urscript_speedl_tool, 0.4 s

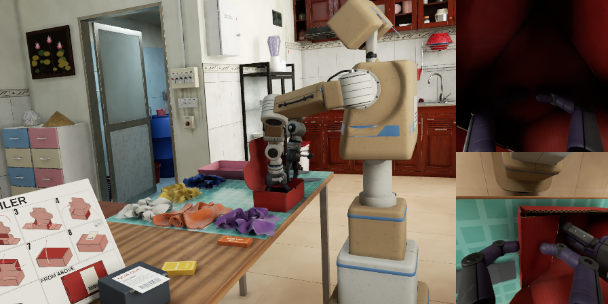R 239 426 1677, -17 96 -20, -46 -26 -85, 29, tips 0 -26 129, 0 20 127. L 169 489 1593, 2 99 16, -95 7 -31, 11, tips 0 13 126, 0 -14 129. Base. Camera 1287, -1 16 99, 100 7 0

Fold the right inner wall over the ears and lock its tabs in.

speedl(in_tool([-0.017, -0.002, 0.014, 0.29, -0.25, -0.05]), a=5) # right
rq_move(193) # right
set_thumb([0.000, -0.003, 0.001]) # right
set_index([0.000, 0.008, 0.002]) # right
speedl(in_tool([0.000, 0.000, 0.000, 0.00, 0.00, 0.00]), a=5) # left
rq_move(226) # left
set_thumb([0.000, 0.000, 0.000]) # left
set_index([0.000, 0.000, 0.000]) # left
set_base([0.000, 0.000, 0.000])
